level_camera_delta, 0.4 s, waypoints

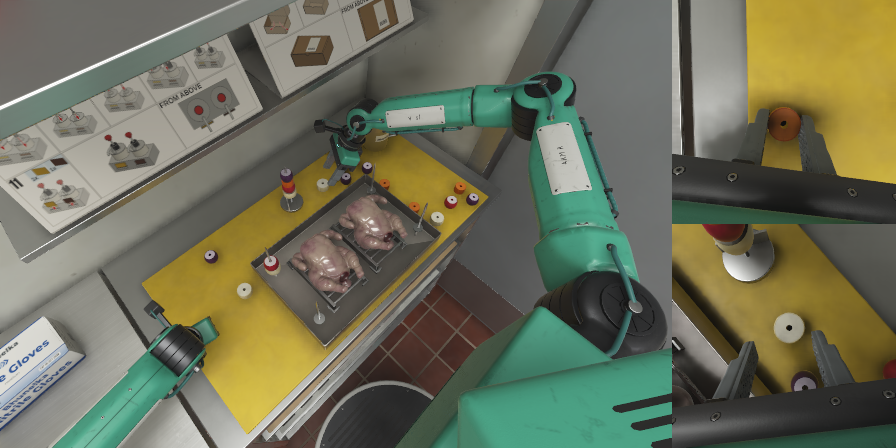R -20 775 639, -41 91 -9, -21 0 98, 54. L -327 823 200, -23 91 35, 83 0 55, 29. Base. Camera 856, 0 86 52, 100 0 0

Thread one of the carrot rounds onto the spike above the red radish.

R500504508501498500500 L500501500500500500497
